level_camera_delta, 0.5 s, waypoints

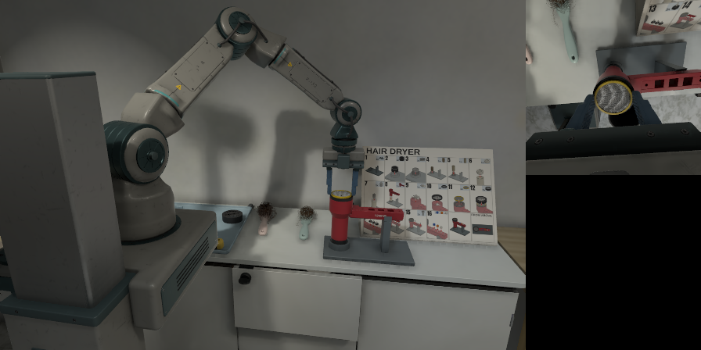R 218 366 987, 0 100 0, 98 0 -19, 56. Base. Camera 557, -1 31 95, 100 2 0

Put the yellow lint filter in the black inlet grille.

R500502501500500500515 B500500500
